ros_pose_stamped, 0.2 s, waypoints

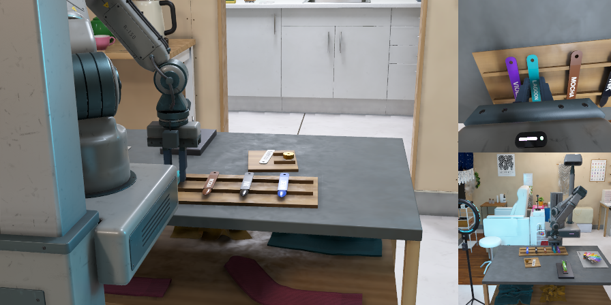R 401 -61 27, -1 0 -100, 4 -100 0, 19. Base. Camera -912 -427 508, 94 17 -30, 18 -98 -2
pose: {position: {x: 0.4014, y: -0.0610, z: 0.0274}, orientation: {x: 1.000, y: 0.021, z: -0.003, w: 0.001}}
gripper: {position: 0.0190}
base: {forward: 0.0000, left: 0.0000, turn_left: 0.000}

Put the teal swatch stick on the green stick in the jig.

pose: {position: {x: 0.4014, y: -0.0610, z: 0.0314}, orientation: {x: 1.000, y: 0.021, z: -0.003, w: 0.001}}
gripper: {position: 0.0101}
